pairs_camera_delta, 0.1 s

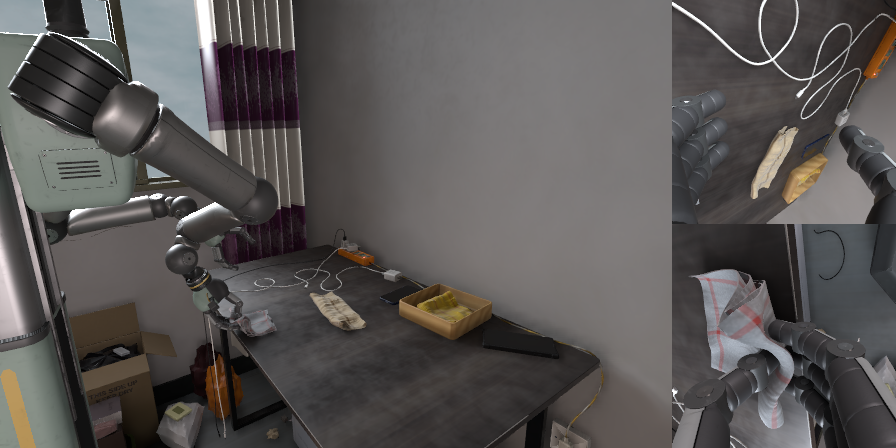R -285 272 1023, 43 79 43, -76 58 -30, 1, tips 0 -12 146, 23 -2 146, 0 7 149, -23 -3 145. L -318 99 1237, 64 63 43, 49 -77 40, 90, tips 0 54 145, 23 -52 147, 0 -53 147, -23 -53 147. Base. Camera 1255, -4 -97 -23

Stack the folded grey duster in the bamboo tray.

R: position x=+2 y=-11 z=+0 rotation rx=-0.6 ry=-0.6 rz=+0.3 grip=-1 thumb thumb_x=+0 thumb_y=+11 thumb_z=-4 index index_x=+0 index_y=-1 index_z=-1 middle middle_x=+0 middle_y=-10 middle_z=-4 ring ring_x=+0 ring_y=-1 ring_z=+0 | L: position x=+0 y=+0 z=+0 grip=+1 thumb thumb_x=+0 thumb_y=+0 thumb_z=+0 index index_x=+0 index_y=-1 index_z=+0 middle middle_x=+0 middle_y=+0 middle_z=+0 ring ring_x=+0 ring_y=+0 ring_z=+0 | base forward=+0 left=+0 turn_left=+0.0
